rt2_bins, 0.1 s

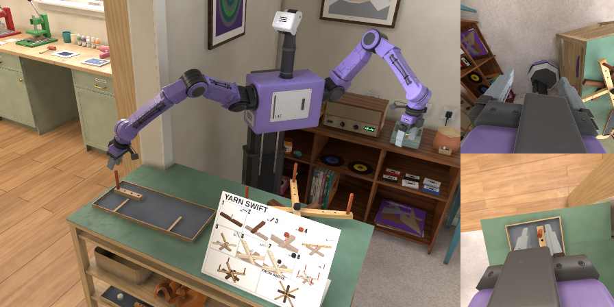R 87 -814 158, -30 -31 -90, -72 69 0, 32. L 465 390 302, 0 0 -100, 34 -94 0, 94. Base. Camera 1639 -831 1075, -82 29 -50, 32 95 3

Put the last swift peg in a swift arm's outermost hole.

0 128 128 119 128 128 128 169 128 128 128 128 128 128 0 128 128 128
